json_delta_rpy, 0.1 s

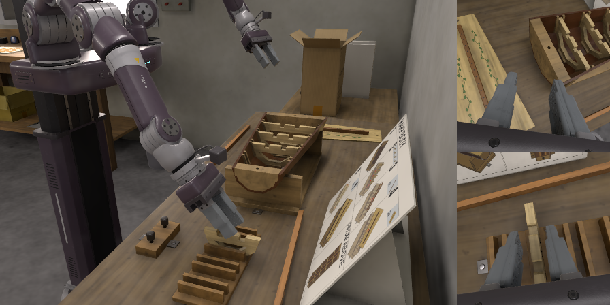R 640 -348 83, 63 5 -78, 8 -100 -1, 30. L 461 354 268, 65 -31 -69, -43 -90 0, 40. Base. Camera 920 -926 516, -40 82 -40, 90 43 -2

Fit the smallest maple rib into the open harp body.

{"right": {"position": {"x": 0.0, "y": 0.0, "z": -5.3}}}
